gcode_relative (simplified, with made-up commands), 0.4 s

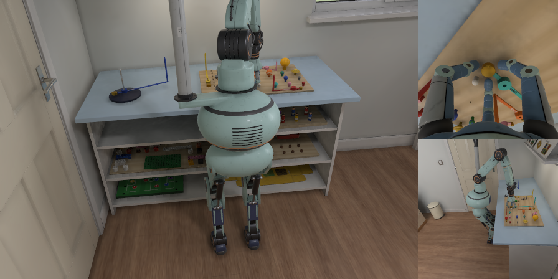R 334 -165 805, 0 0 -100, 97 26 0, 40, tips 0 -27 146, 24 14 146, -24 14 146. Base. Camera -1275 254 1536, 84 -9 -54, -14 -99 -5

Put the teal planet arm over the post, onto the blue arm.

G91 G1 X-0.1 Y0.0 Z-0.7 A0.0 B0.0 C0.0 S32.0
M100 (thumb) 0.0 2.2 0.0
M100 (index) -3.9 -3.1 0.1
M100 (middle) 3.0 -2.1 0.1
